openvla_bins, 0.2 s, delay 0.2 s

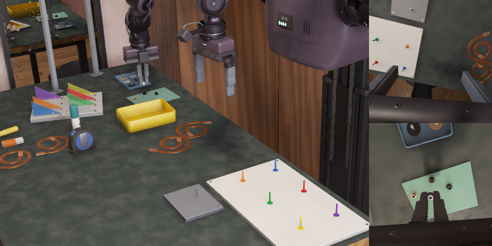R -139 -144 2072, 6 90 42, 95 -17 24, 9. L 73 -97 1508, 6 90 43, -57 -32 76, 110. Base. Camera 811, -6 -90 -43

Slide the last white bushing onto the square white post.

118 113 159 129 129 129 0 128 128 128 128 128 128 255 128 128 128
